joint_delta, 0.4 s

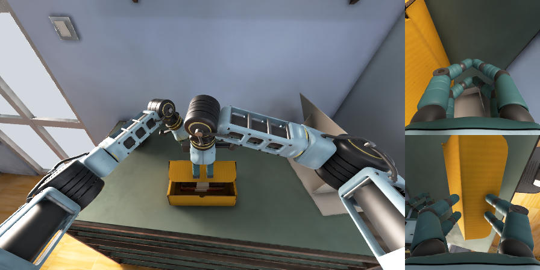R joints 80 17 -75 102 -109 102 79, 451 0 1012, 20 0 -98, -98 -2 -20, 44, tips 19 -30 131, 19 30 131, -19 31 130, -19 -30 131. L joints 64 15 -55 60 -110 75 30, 629 37 934, 19 -44 -88, 98 0 21, 0, tips 18 6 131, 19 -7 131, -19 -7 131, -19 6 131. Torso joints 715. Base. Head 0 42. Camera 138 1 1422, 74 0 -67, 0 -100 0

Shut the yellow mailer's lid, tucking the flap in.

R500500500500499500500500i500500500m500500501r500500500 L571341456244518536321501t500497498i500504498m500504498r500496498 B500500500 E501500
